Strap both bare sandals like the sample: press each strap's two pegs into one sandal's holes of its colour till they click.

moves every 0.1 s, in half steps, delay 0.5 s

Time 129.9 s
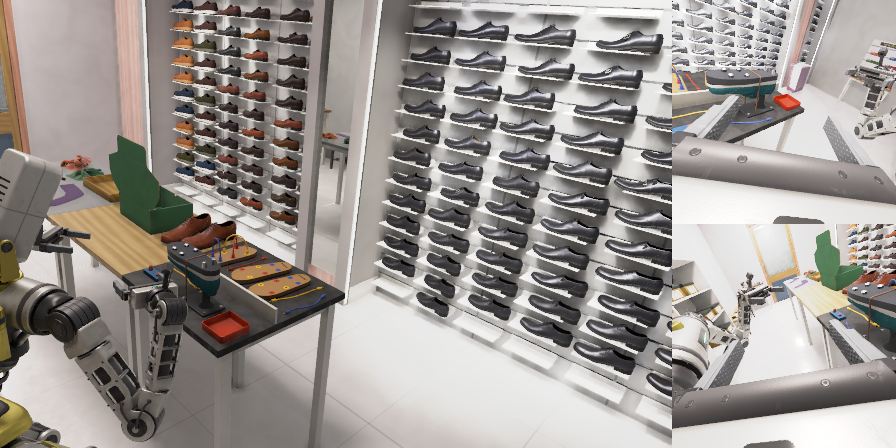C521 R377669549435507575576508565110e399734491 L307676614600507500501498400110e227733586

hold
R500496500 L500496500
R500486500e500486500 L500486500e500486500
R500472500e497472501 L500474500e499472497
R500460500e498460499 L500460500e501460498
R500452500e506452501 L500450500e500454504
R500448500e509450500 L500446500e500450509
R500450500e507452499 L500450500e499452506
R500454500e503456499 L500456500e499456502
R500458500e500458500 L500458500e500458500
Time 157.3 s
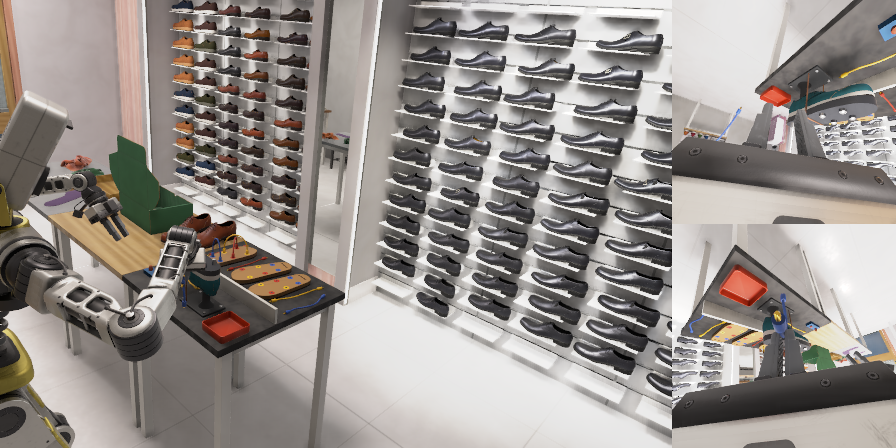C521 R407666553484578560403500475004e414643451 L337673624559579483527500596029e235646632

B501500493
B501500493
B500500493
B500500494
B500500495
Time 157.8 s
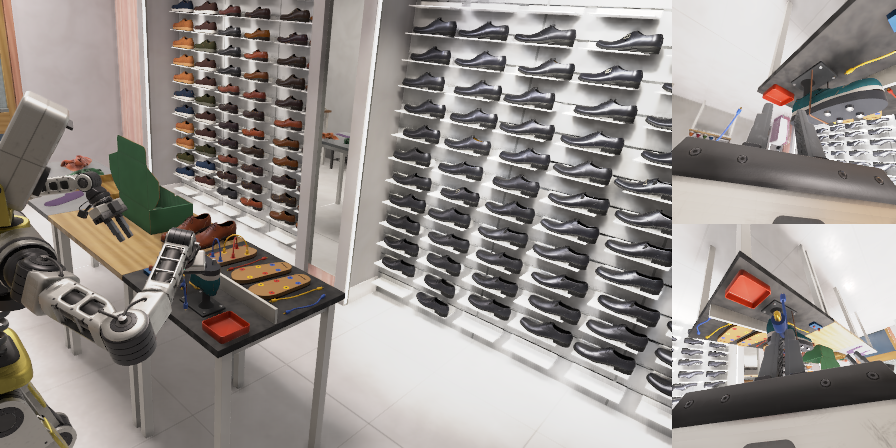C521 R408666550486578560403500477004e412643448 L341673623559579482530500596029e238646634

B501500495
B501500496
B501500497
B500500497
hold
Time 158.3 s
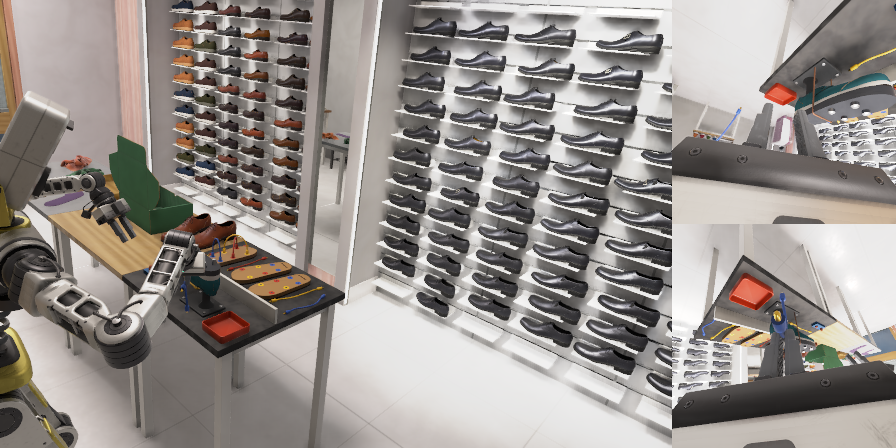C521 R409666548488578561402500480004e410643445 L343673622558579480532500595029e241646635

hold
hold
B500500499
hold
B500500498
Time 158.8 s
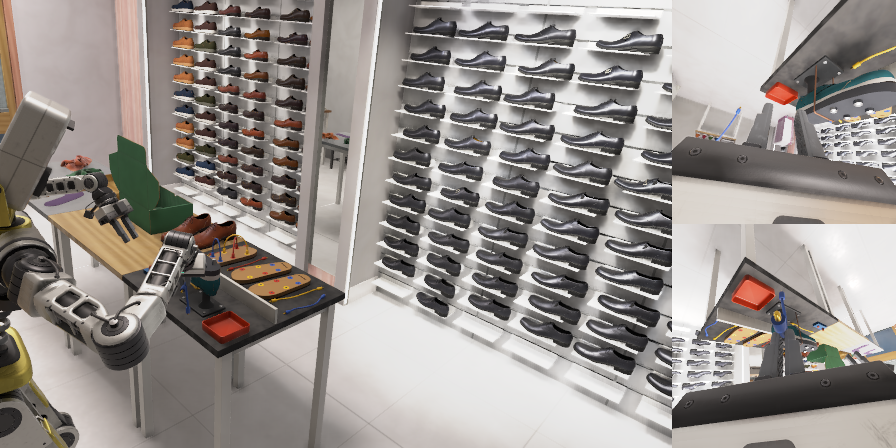C521 R410666546488578561402500481004e409643444 L345673622558579480533500594029e243646636

B500500498
B501500497
B501500496
B501500495
B500500495
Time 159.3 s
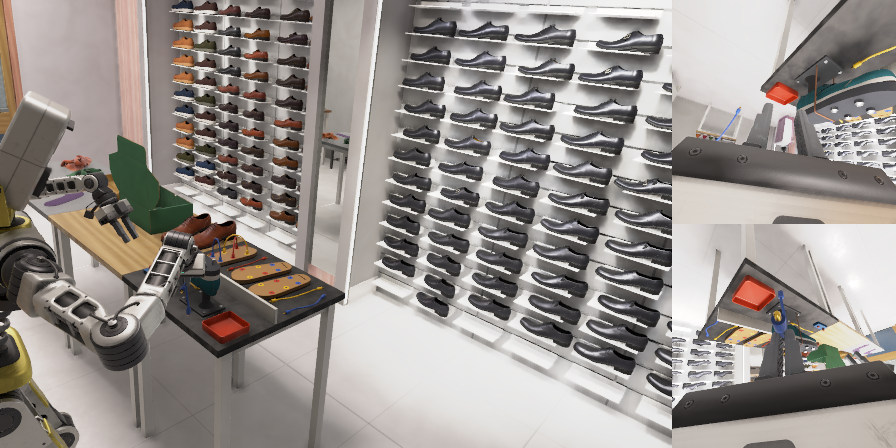C521 R410666546489578561402500481004e409643444 L345673622558579479533500594029e243646636

B500500495
B500500494
B501500493
B501500493
B501500493
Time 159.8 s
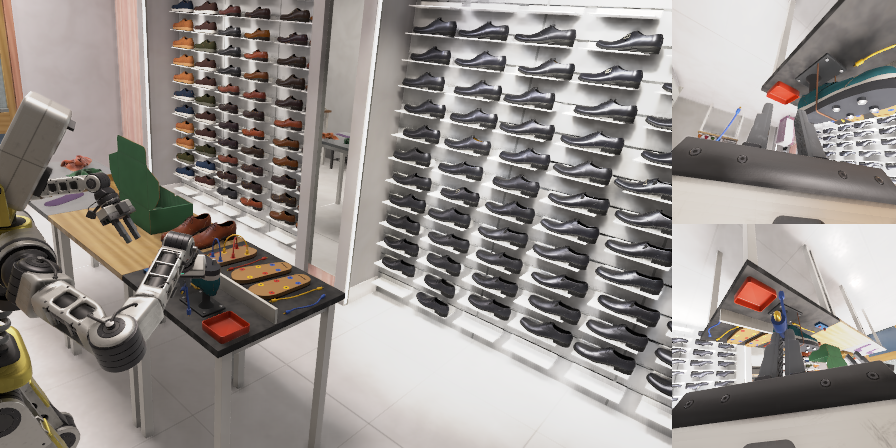C521 R411666545490578561402500483004e408643442 L347673621558579479535500594029e245646637

B500500492
B501500492
B501500492
B501500491
B500500491
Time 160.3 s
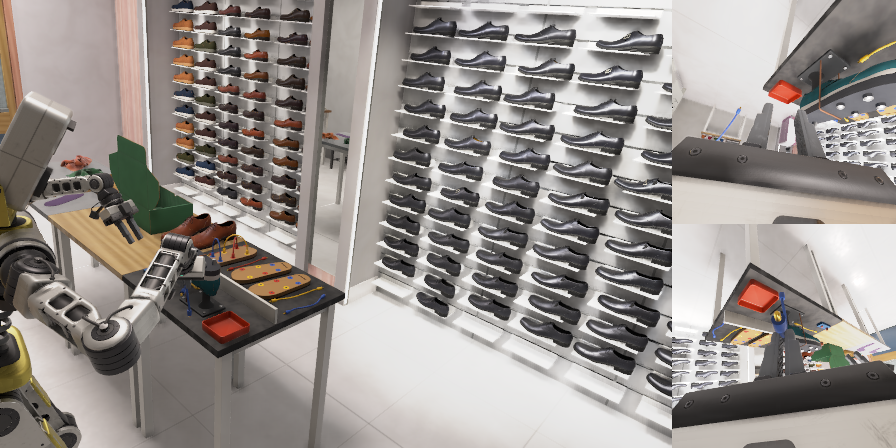C521 R411666542491578561401500485004e407643440 L350673621557579477537500593029e248646639

B501500491
B501500491
B501500491
B501500491
B501500491
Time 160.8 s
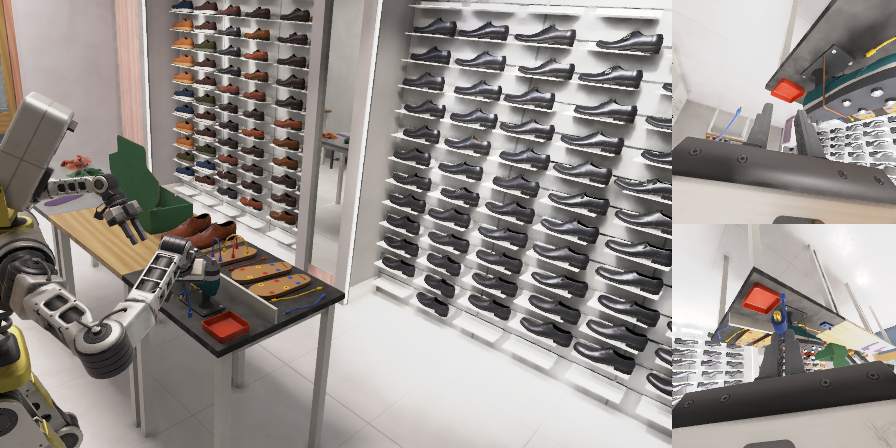C521 R412666539493578562401500488004e404643437 L353673619556579475540500592029e252646641

B501500491
B500500491
B500500492
B501500492
B501500493
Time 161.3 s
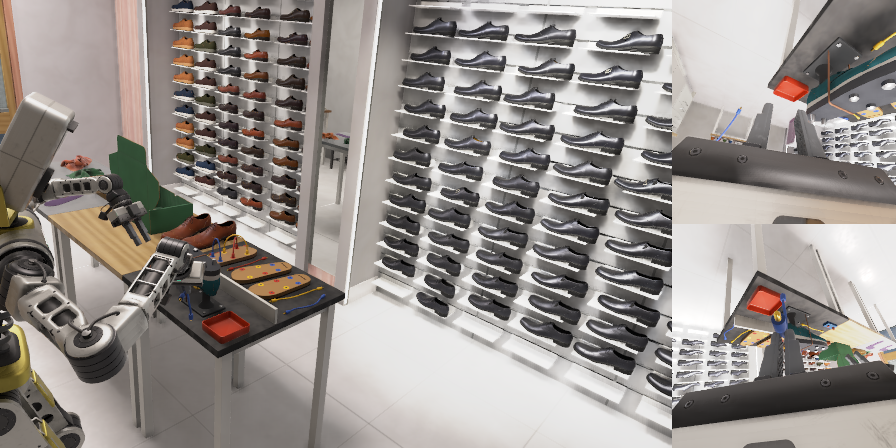C521 R413666536495578562400500492004e402643434 L357673618556579473543500590029e257646643

B501500493
B501500493
B501500494
B500500495
B500500495
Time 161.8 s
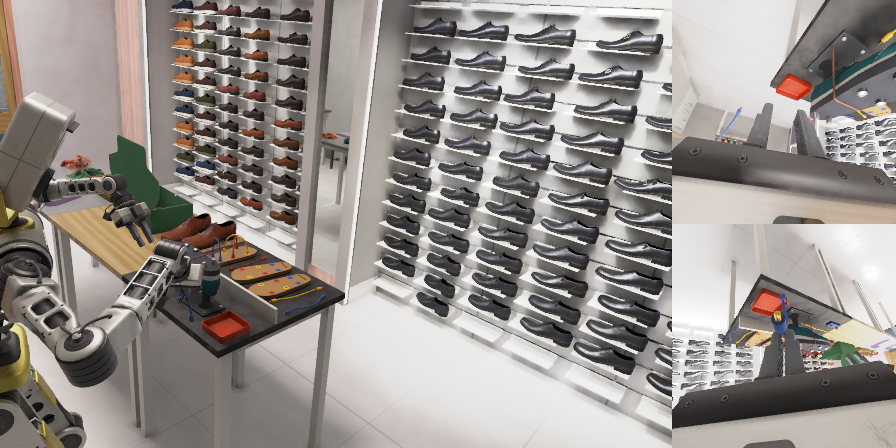C521 R414666532497578562400500495004e400643431 L360673616555579472546500589029e261646644

B500500495
B500500496
B500500497
hold
B501500499
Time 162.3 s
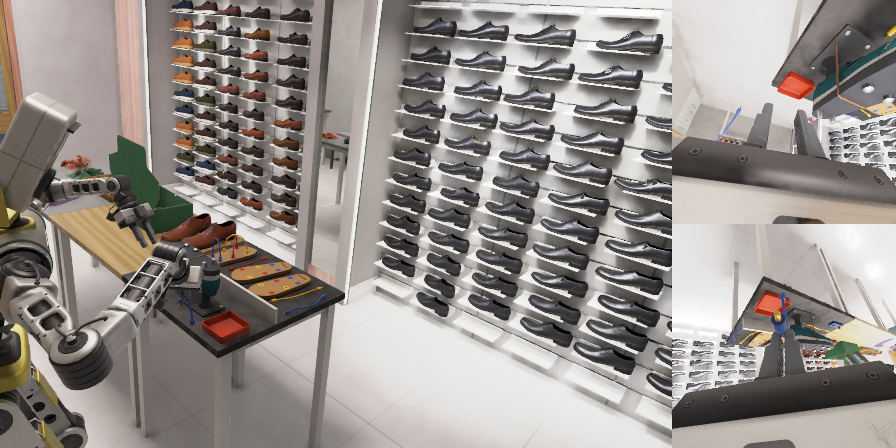C521 R414666530498578562400500497004e398643429 L362673615554579471548500588029e264646645

hold
B500500499
hold
B500500498
hold
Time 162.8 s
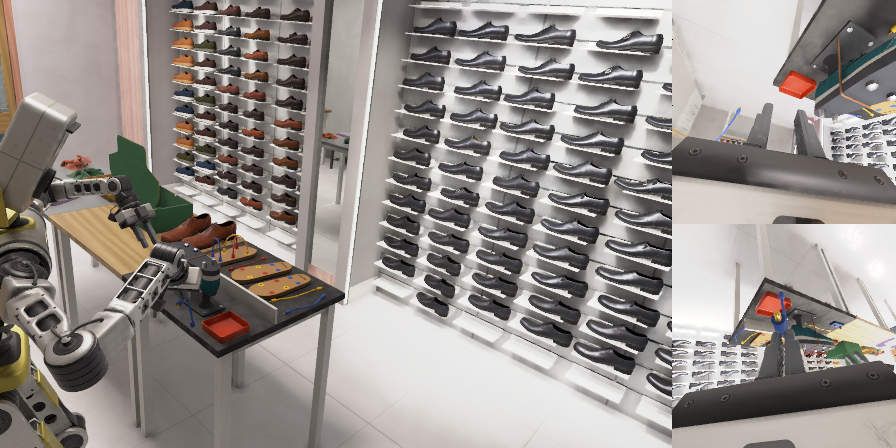C521 R415666529499578562400500498004e397643428 L363673615554579470548500587029e265646646

B500500497
B500500497
B500500496
B501500495
B501500494
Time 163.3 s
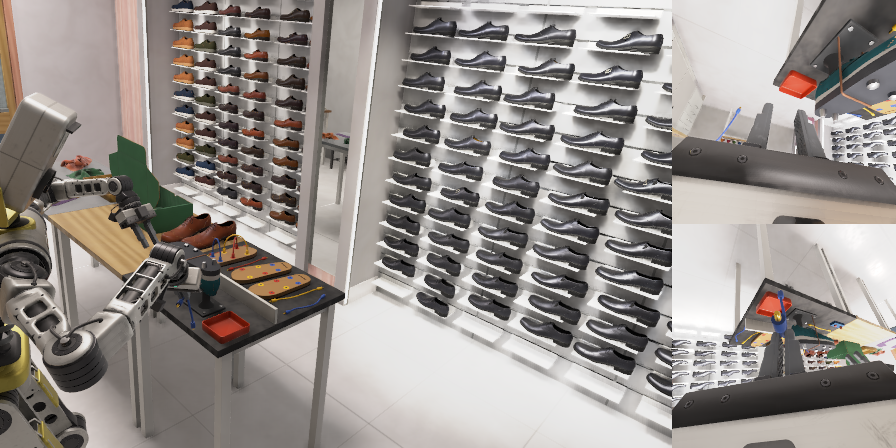C521 R415666529499578562400500498004e397643428 L364673614554579470549500587029e266646646

B501500494
B500500494
B500500493
B501500493
B501500492
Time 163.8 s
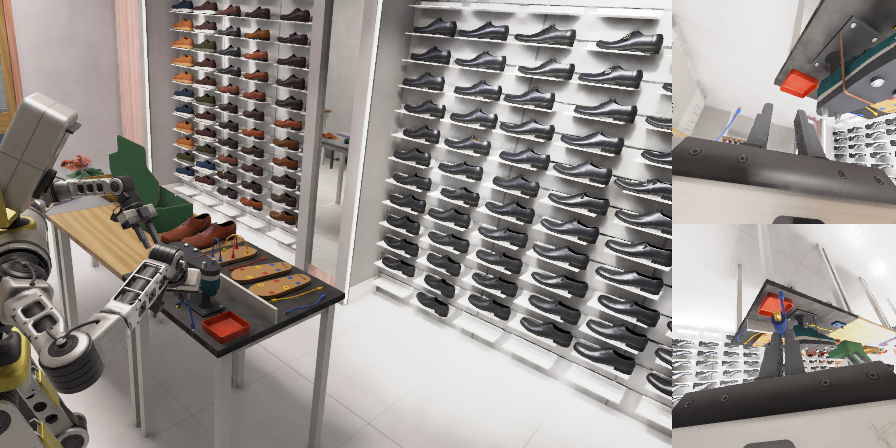C521 R415666527500578562400500500004e395643426 L366673613553579469550500586029e268646647

B501500492
B501500492
B501500492
B500500491
B500500491
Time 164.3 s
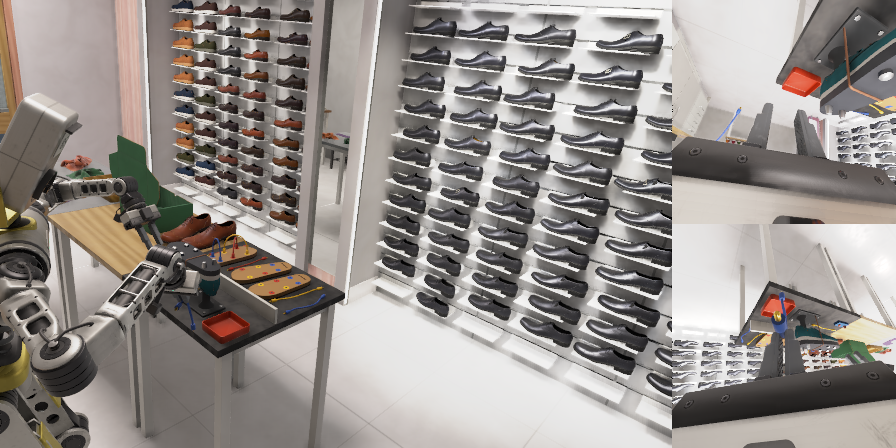C521 R416666524502578562400500502004e393643424 L368673612552579468552500585029e272646648

B501500491
B501500491
B501500491
B501500491
B501500491
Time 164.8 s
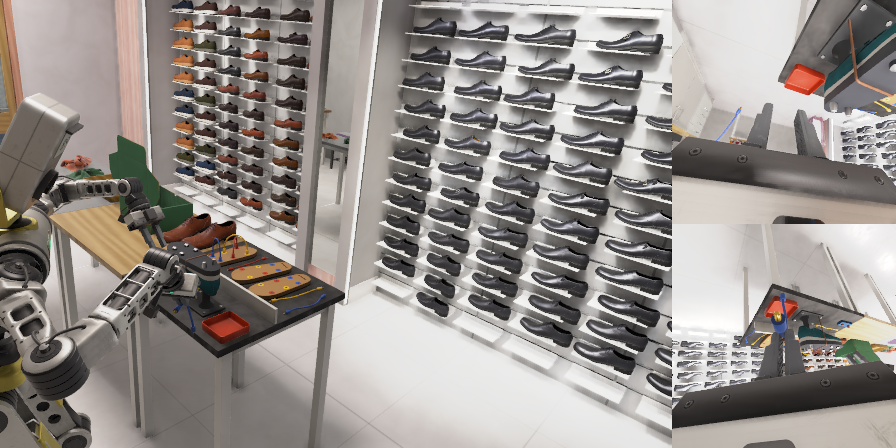C521 R416666521504578562400500506004e390643422 L371673610551579466555500583029e276646649

B501500491
B501500491
B501500492
B500500493
B500500493
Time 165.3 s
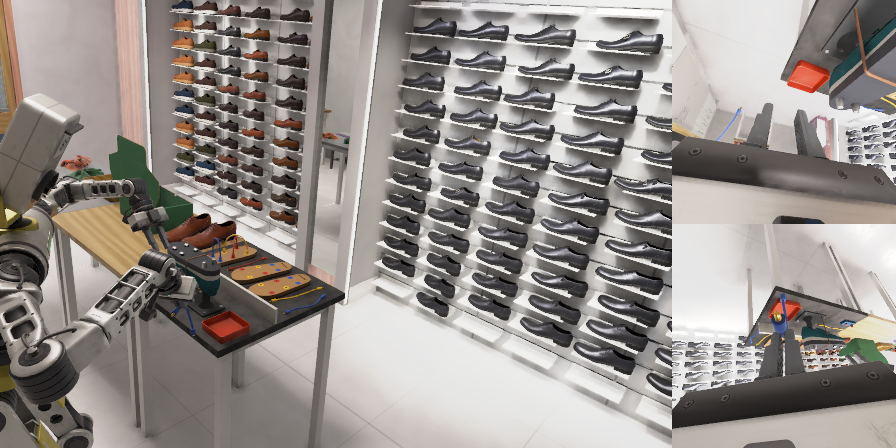C521 R416666517506578562400500509004e387643419 L375673608550579464558500581029e281646650

B501500493
B501500493
B501500494
B500500495
B500500496
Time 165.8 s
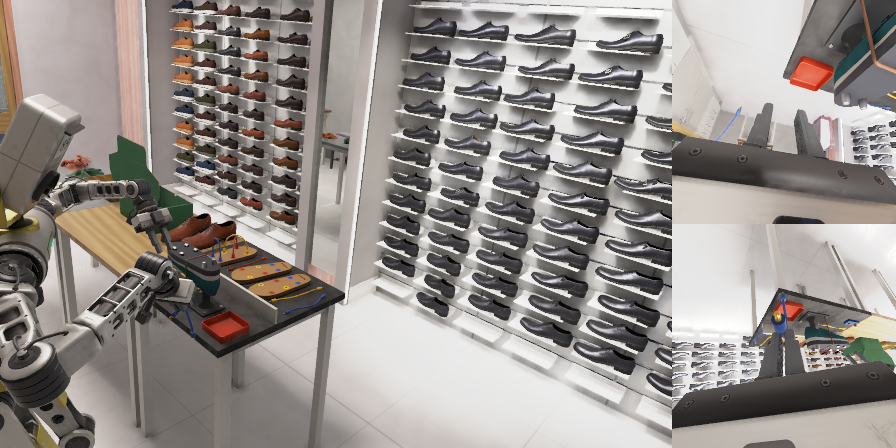C521 R416666514508578561401500512004e385643417 L378673606549579463560500580029e285646651

B500500496
B500500497
B500500498
B500500498
hold
